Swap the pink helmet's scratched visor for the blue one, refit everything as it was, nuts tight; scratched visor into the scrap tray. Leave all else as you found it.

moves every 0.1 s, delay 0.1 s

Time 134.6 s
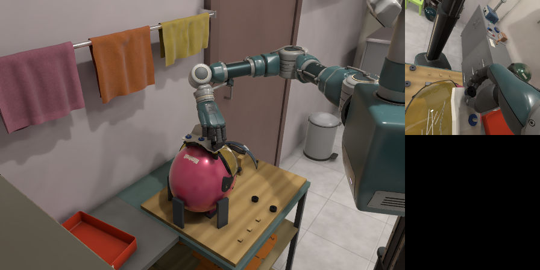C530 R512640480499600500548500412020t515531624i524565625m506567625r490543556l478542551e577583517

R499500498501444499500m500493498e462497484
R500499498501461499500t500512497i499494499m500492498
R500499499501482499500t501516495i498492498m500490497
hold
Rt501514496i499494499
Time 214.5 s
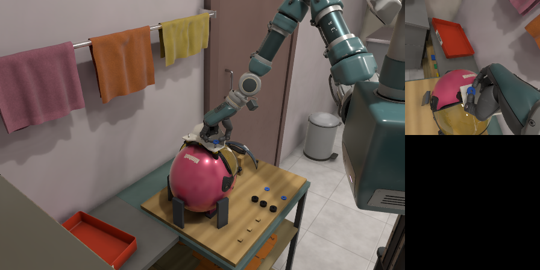C530 R512639479500600500401500484008t518531606i518562608m507545564r490542558l478541552e578521493

Rr500499502l501499502
Rm500500502
hold
R501498498
R501492498
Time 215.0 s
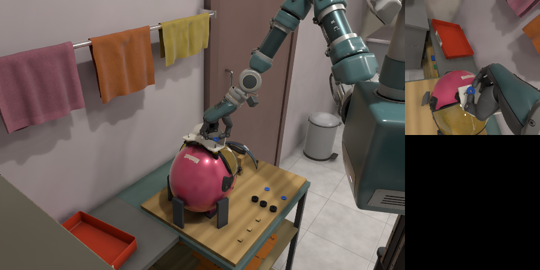C530 R512638479500600500401500484007t518531607i518562608m507544568r490541560l479540554e580520492

R502485498500499500500
R506482496500493500500
R511483493500487500500
R516489492500483500500
R519495492500482500500e543531530
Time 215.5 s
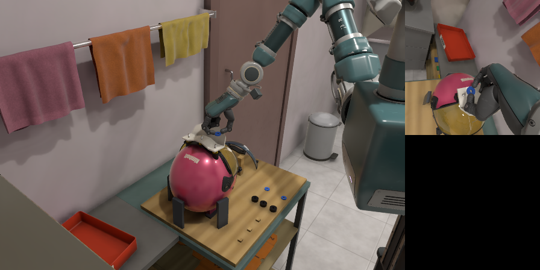C530 R514631478500600500403500476007t518531607i518562608m507544568r490541560l479540554e590520495

R522500493500481500500
R526502495501480500500
R533507499501480500500
R540512502500480500500e545540515
R544520505500481500500
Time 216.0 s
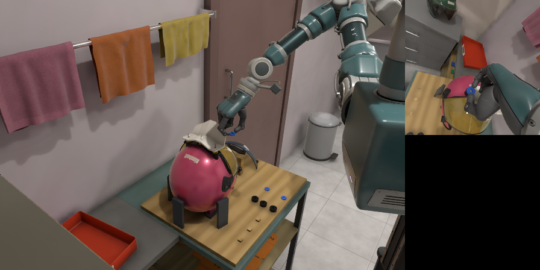C530 R527631477500600501416500445007t518531607i518562608m507544568r490541560l479540554e612538508

R545527509500481500500
R542534512500483499500i500496498
R537539515500486499500t500503498i501495498m500500499r500501499l500501499
R531543517501489499500m500500498
R526546519501490500500t500504498r500501498l500501499
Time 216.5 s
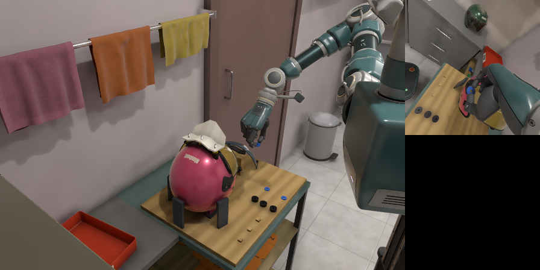C530 R548646482500600499437499422007t518531607i518562608m507544568r490541560l479540554e627551510

R522548519501491500500m500500498l500500499
R520549519501492500500
R520550518501493499500
R520549518501493500500
R519549518501492500500
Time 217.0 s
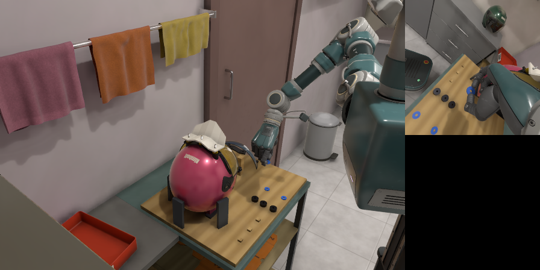C530 R560670492500600500450500413007t518531607i519562608m507544565r490542558l478541553e625564515

R519549519501492500500
R520549519501492500500
R520549518501493500500
R518549517501493500500
R515549514500494500500
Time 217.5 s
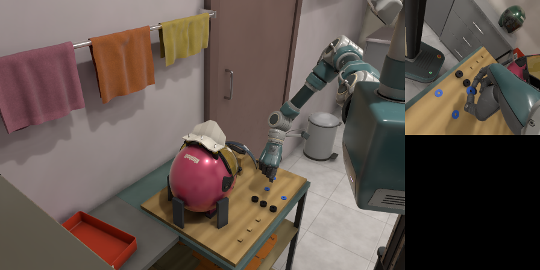C530 R570696502500600500462500407007t518531607i519562608m507544565r490542558l478541553e617579518

R509542509
R504533503
R501521500501499500500
R501513498
R501505499501500500500
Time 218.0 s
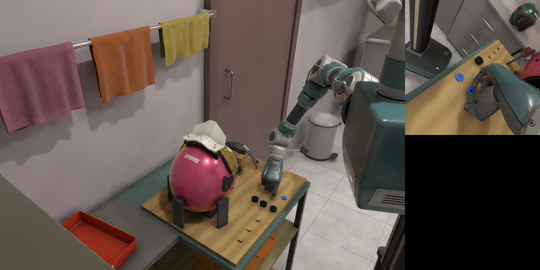C530 R575716506500600499468499405007t518531607i519562608m507544565r490542558l478541553e609594518

hold
hold
R500501499t500503499i500496499
Rt500501500i500498500
Rt500499500i500501500
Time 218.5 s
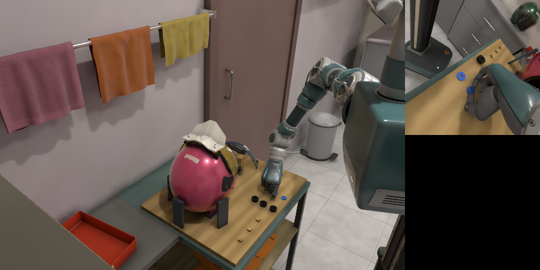C530 R575717506500600500468500405007t518531607i519562608m507544565r490542558l478541553e609595518

Rt500498500
Rt500497500i500503500
Rt500497501
Rt499493502i499507501m500500501r500500501l500500501
Rt499493502i499508501m500499505r500500502
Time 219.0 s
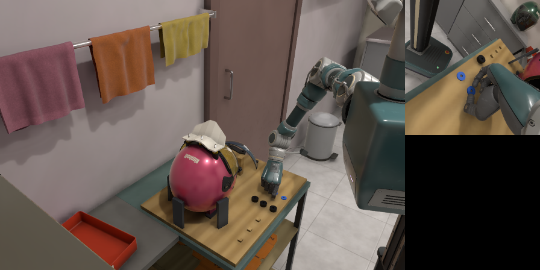C530 R575717506500600500468500405009t518529606i519563607m507544565r490542558l478541553e609595518

Rt499493501i498508501m500500506l500500502
Rt499494501m500500506r500497504l501498504
Rt499495500i498504501m500500504r500498504
Rt500498500i499501501m500500503r500499505l501499504
R500499500t500501500i500499500
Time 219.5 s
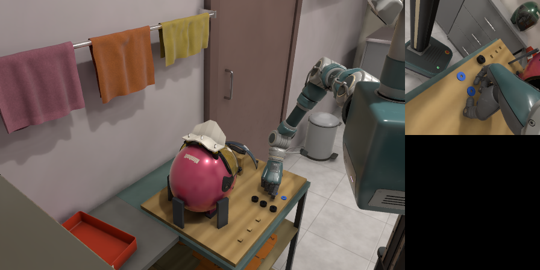C530 R575717506500600500468500405019t517523606i517570607m507543572r490540562l479539557e609595518

R500496499t500505499i500496499m500500497r500501499l500501499
R500490499r500500497
R500481499m500500497r500500497l501500497
R501475499t500499501i499502501m500500503r500500502l500500502
R501478499r500500502l500500502
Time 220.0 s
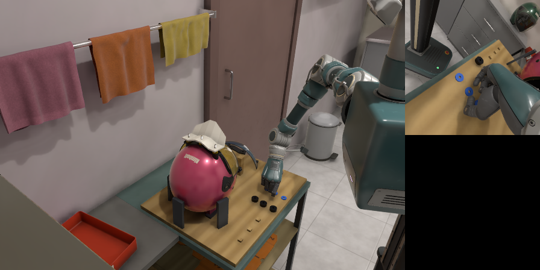C530 R575713506500600500468500405013t517527605i517567606m507543570r490540562l479540557e611592518

R500485499r500500502l500500502
R500492499r500500502l500500501
hold
hold
hold
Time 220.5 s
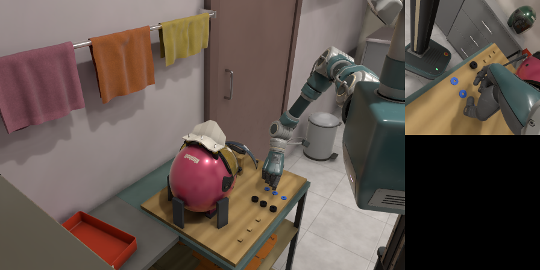C530 R575707506500600500468500405016t517525606i517569607m507543574r490540566l478540559e613586519

Rt500499501i500501502m500500501
Rt501494509i500508511m499501510
Rt502484516i502522517m498509532
Rt499474516i505531513m499537547
Rt499472507i505525504m501559537
Rt498480500i505512499m502551516
Rt498490498i503504499
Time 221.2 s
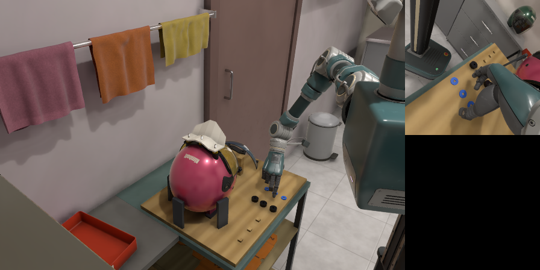C530 R575707506500600500468500405077t517499625i521602625m505578624r490540566l478540559e613586519

Ri502500500m500509499
Rt499498500i501500500
hold
R500496498
R500489498
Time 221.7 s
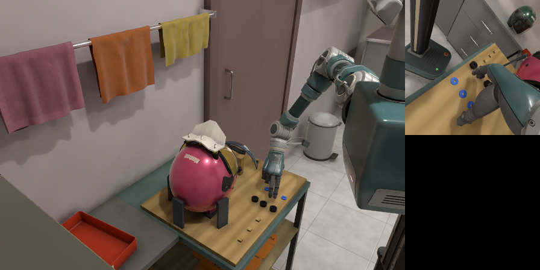C530 R575707506500600500468500405096t515488623i524605624m506606625r490540566l478540559e613586519

R498478497501500500500
R495465495502501499500
R489455490504503498500
R484450487505504497500
R481449484506505497500
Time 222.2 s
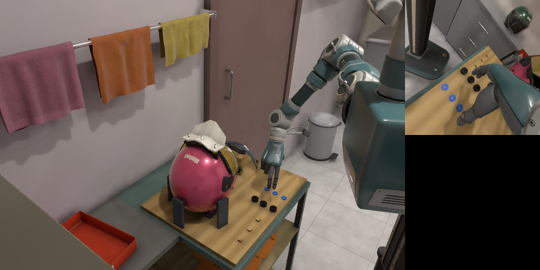C530 R571691504502600504465504406096t515488623i524605624m506606625r490540566l478540559e618576518

R481449484506505496500e508469494
R481449484505505496500
R481449484505505496500
R480449483506505497500
R480449483506505497500
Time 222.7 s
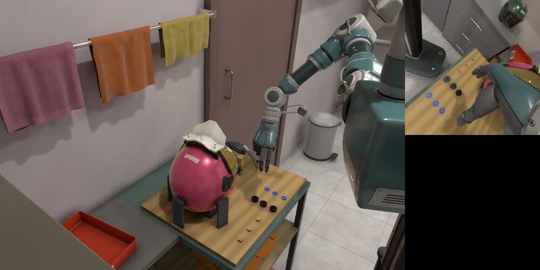C530 R561665497509599514459517411096t515488623i524605624m506606625r490540566l478540559e624560514

R479450483506505496500
R477452483506505496500
R473455482506505496500e492499502
R469458481506505496500
R469465482506505496500
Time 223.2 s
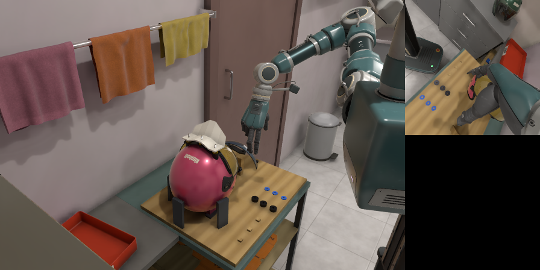C530 R549640489517595525453530417096t515488623i524605624m506606625r490540566l478540559e623554513

R473476487504504498500
R479485490503503499500
R483488491503502499500
R484489491503502499500e472585505
R481489492503503498500
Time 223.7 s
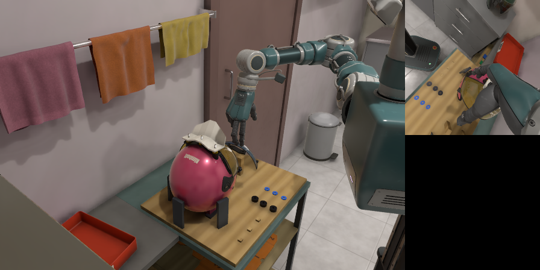C530 R537630484522593530449537422096t515488623i524605624m506606625r490540566l478540559e613575519

R473487491504503498500
R466486489505503497500
R460487493505503497500e440521488
R455491504505503498500e451500491
R454496515504502499500e465485496
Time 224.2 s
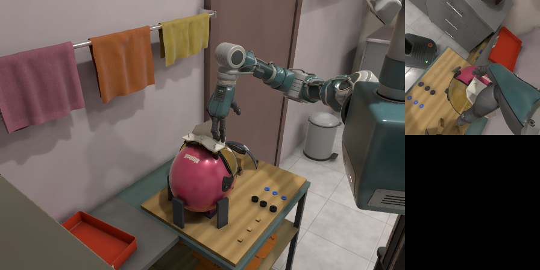C530 R521624481528590534447544428096t515488623i524605624m506606625r490540566l478540559e586605515

R456500523502502500500e476479499
R466505522501502501500e485483500
R481509515e494492500
R493511506
R499507501
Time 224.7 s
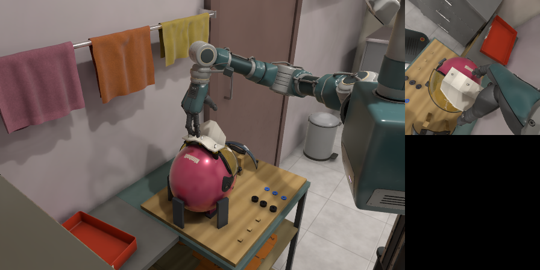C530 R504626491530588536445547431096t515488623i524605624m506606625r490540566l478540559e573598513

hold
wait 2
R501500498
hold
R501502499
R501506500
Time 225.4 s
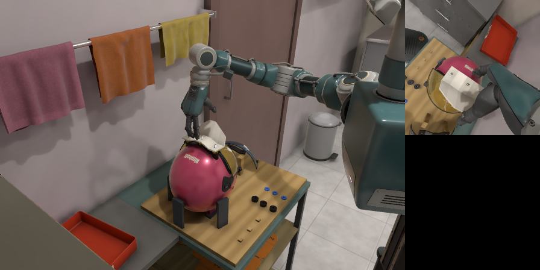C530 R503628491529589536444546431096t515488623i524605624m506606625r490540566l478540559e574599513

R502512501
R503518502
R503518501
R503513501
R502507499
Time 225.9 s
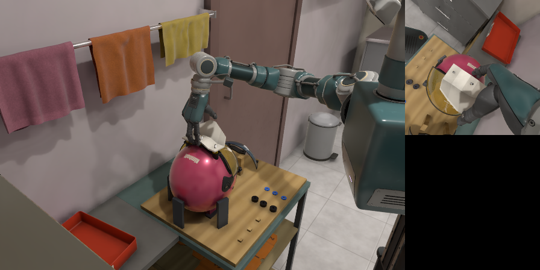C530 R504635492529589536444546431096t515488623i524605624m506606625r490540566l478540559e576601513

hold
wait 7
Rt500505501i500497501m500498500
Rt500506501i500494501m500494500
Rt500505501
Rt500505501m500499500
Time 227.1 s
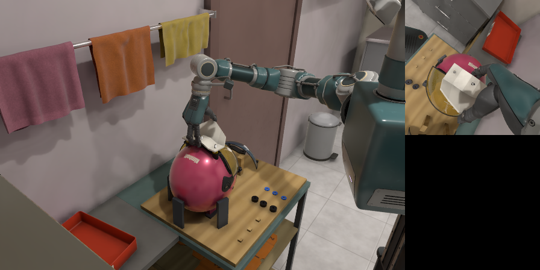C530 R504636492529589536444546431096t515491624i524602625m506603625r490540566l478540559e577601514

Rt500510503i499496502m500499501r500500498l501500499
Rt500514503i499495502m500497501r500500497l501500497
Rt500513502
Rt501517502i500491501m500494500r500500497l500500498
Rt501517502m500493500r500500497l500500498
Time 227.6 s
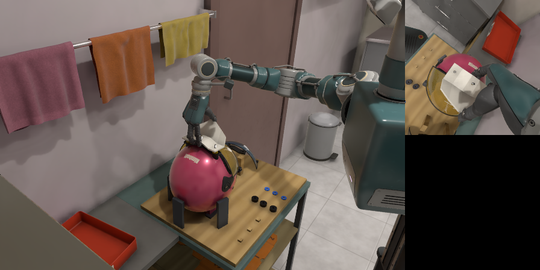C530 R505636492529589536444546431093t515494625i524601626m506602626r490540563l479540557e577601514

Ri500491502r500500497l500500498
R501498499i499492502m500495501r500500497l501501498
R501495499t500516503r500500497l501501498
R500490499l500501498
R501486498t500516502i499491502m500493500r500501498l500500498
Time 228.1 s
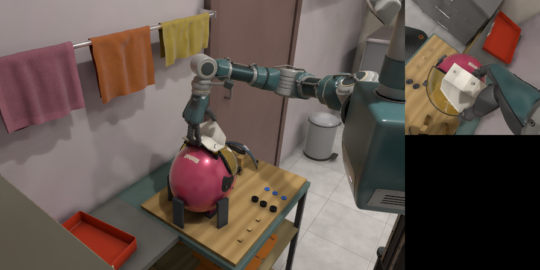C530 R504636492529589536445546431092t515494625i524601625m506602626r491540559l479541554e577601514

R501483498l500501498
R501482498l500501499
R501483499i500490502r499501499
R501485499
R501490499
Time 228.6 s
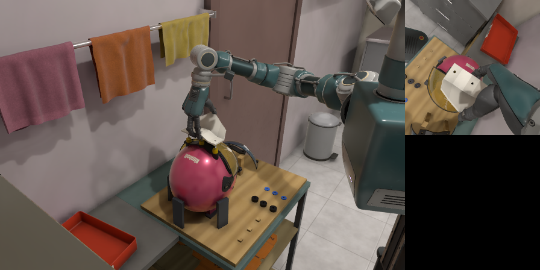C530 R504628492529589536444546431092t515495625i524601625m506601625r490541557l479542551e575599514

Rr500502499
hold
hold
R507499503501500499500
R514499509
R526499520502501499500
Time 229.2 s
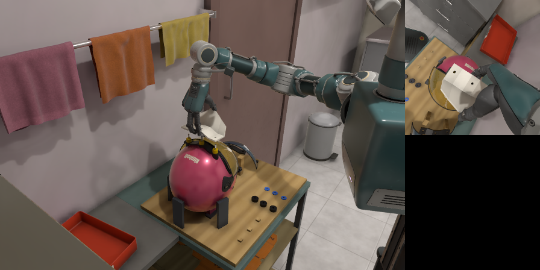C530 R505626493529588536445547431092t515494625i524601626m506601625r490543556l478542551e575598514

R536499529502501498500
R543499534502501497500
R545500535502501497500
R545503534502501498500
R545508533502500498500
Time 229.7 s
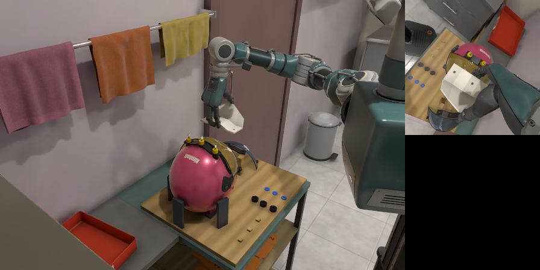C530 R523626508533586539446551433092t515494625i524601626m506601625r490543556l478542551e595591519

R545515530502500498500
R545521527502501498500
R544529522
R541535517e532468490
R538540513
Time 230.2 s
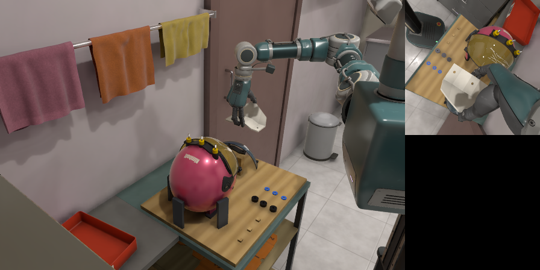C530 R546634523536584541447555435092t515494625i524601626m506601625r490543556l478542551e619571517

R536543510501500500500t502516502m499493501
R536545508
R535545507
R534545507
R534546507
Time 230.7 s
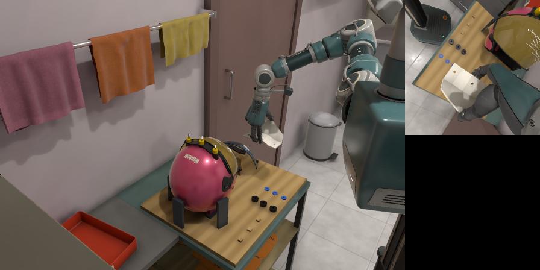C530 R565657529536583542447555436092t516494625i524601625m506601626r490543556l478542551e627562514

R533546507
R531547506t499516502
R526550504
R520553502
R512552501
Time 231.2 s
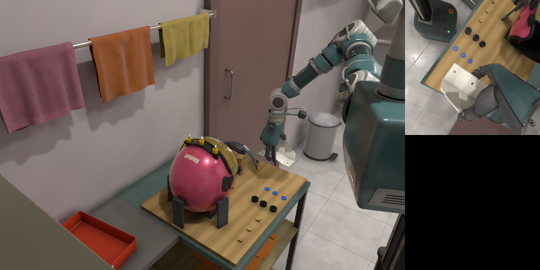C530 R581681533536583542447555436092t515494625i524601626m506601626r490543556l478542551e624565515

R505549500
R501537499
R500524498
R500514498
R500509497
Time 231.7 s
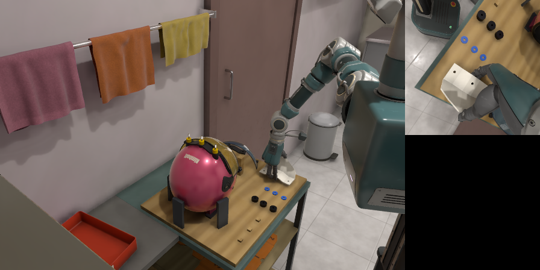C530 R584703534536583542447555436092t515494625i524601626m506601626r490543556l478542551e617579518

R500504498
R500503499i499492502m500495501
hold
Rt501516503i500494501m500497500
Rt501512502i500495501m500498500
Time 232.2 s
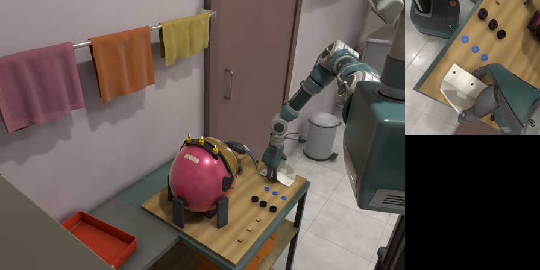C530 R584705533536583542447555436092t514492624i524599626m506599626r490543556l478542551e616581518

Rt500504501i500499500m500499500
Rt500501500i500501500m500501500
Rt500499500i500502500m500502500
Ri500503499m500503500
Rt500499500i500504499m500504500
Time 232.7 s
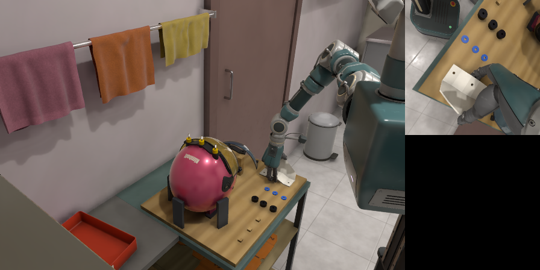C530 R584705534536584541447555435095t514489623i524599627m506599626r490543556l478542551e616581518

Rt500499499i500506498m500506500
Ri500507498m500507501
Ri500507498m500508501
Rt500499500i500508497m499509500
Rm499510500
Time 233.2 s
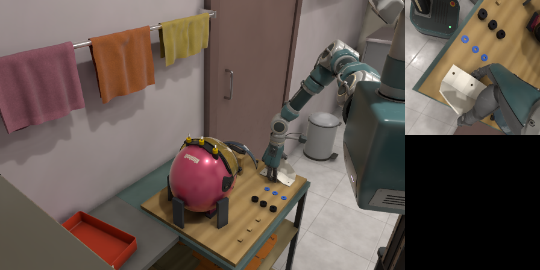C530 R584705534535584541446554435096t514487622i524602626m506599627r490543556l478542551e616581518

Rm499511499
R500502499m499512499
R500498498i500502499m499513498
R498493497i500501500m499514498
R496484494m500514498
R494476493m500509498
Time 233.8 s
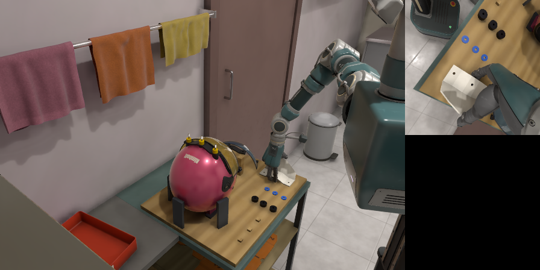C530 R584704533536584541447555435096t514486622i524602626m505606626r490543556l478542551e616580518

R496475493m501497500r500498503l500498502
R497480494i500501500m501493501r500499503l501498503
R499489496t501501501i500502500m501493501r500498506l500498506
Rr500500504
Rr500500502l500499503
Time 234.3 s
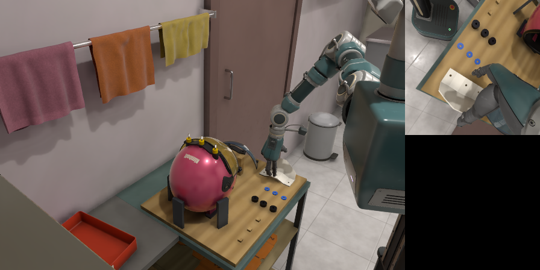C530 R582694531536583542447555436096t514487623i524604625m506608626r490541560l479540555e619573517

Rr500500502l501500502
hold
Ri499500500m500493500
Ri496500500m499469495r500499501
Ri493500500m499446474r500499501
Ri493500500m500451456r500500502l500500501
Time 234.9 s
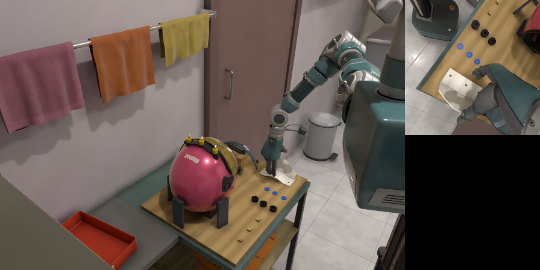C530 R582694531536583542447555436096t515488623i522606624m506594625r490541564l479539559e619573517

Ri496500500m499472461r500500502
Rm500492480
Rm501498493
Ri499500500m501500494
R500498498t500507502i499498501
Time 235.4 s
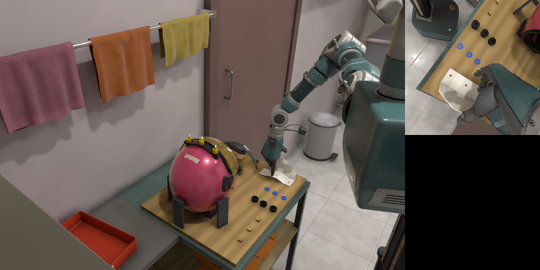C530 R582695531536583542447555436072t515488623i516606624m506544579r490540566l479539560e619573517

R498493496t500513502i499492502
R494486492t500515501i500489501
R489474484499500501500t500511500i500487501
R484465476497501502500t500509500i500489500
R481460471495501505500t500511500i500488500e515483493
